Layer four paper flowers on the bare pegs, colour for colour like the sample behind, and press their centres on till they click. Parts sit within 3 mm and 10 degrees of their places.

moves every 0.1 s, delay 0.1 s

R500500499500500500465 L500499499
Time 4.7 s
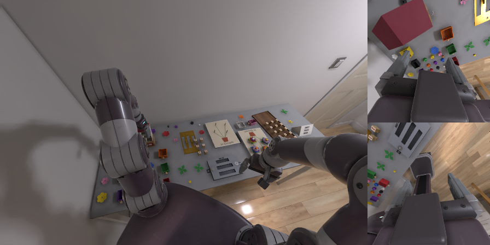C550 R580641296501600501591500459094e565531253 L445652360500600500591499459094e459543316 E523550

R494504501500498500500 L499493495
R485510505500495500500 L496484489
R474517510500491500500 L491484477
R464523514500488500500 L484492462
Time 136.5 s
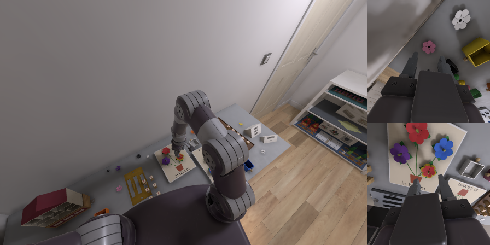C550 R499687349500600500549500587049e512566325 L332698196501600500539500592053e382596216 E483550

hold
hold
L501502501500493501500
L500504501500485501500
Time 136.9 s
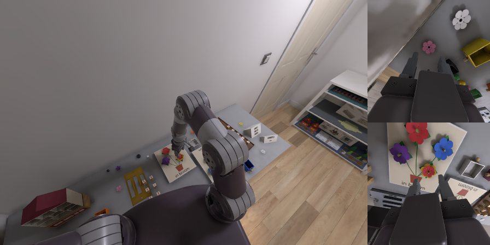C550 R499687349500600500549500587049e512566325 L332699197500600500535500594053e381596216 E483550

L500504501500483500500
L499504500500483500500
L500505500500483500500
L500504500500483500500
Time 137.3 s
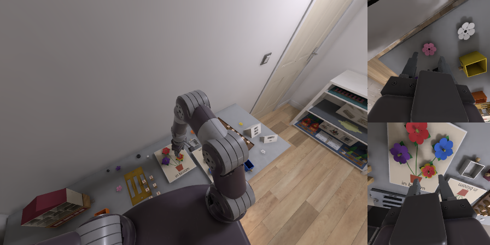C550 R499687349500600500549500587049e512566325 L331701197500600500510500600053e381598216 E483550

L500504500500483500500
L499504500500484501500
L499504500500483501500
L500504501500483500500
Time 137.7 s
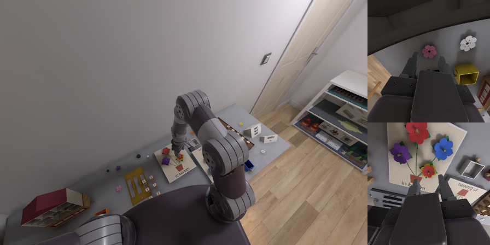C550 R499687349500600500549500587049e512566325 L331703197500600500484500599053e380600216 E483550

L500504501500483500500
L500504500500483500500
L500505500500483500500
L500505500500484501500
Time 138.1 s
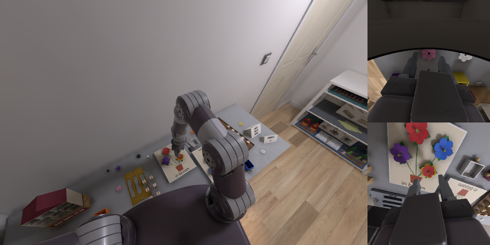C550 R499687349500600500549500587049e512566325 L330706197501600500458500591053e380603216 E483550

L499504500500484501500
L500504500501485500500
L500508500501490500500
L501512500
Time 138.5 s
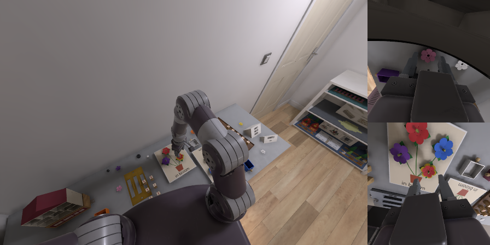C550 R499687349500600500549500587049e512566325 L329709197500600500441500580053e380606216 E483550

L502511500
L500505500
L500501500
hold
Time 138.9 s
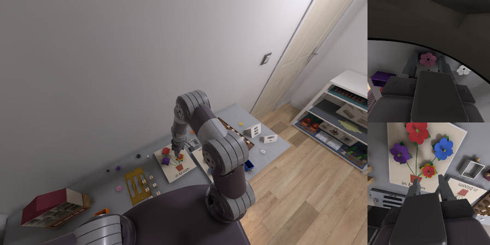C550 R499687349500600500549500587049e512566325 L330712197500600500440500580053e379610216 E483550

hold
L501499500500500500482
hold
hold
hold
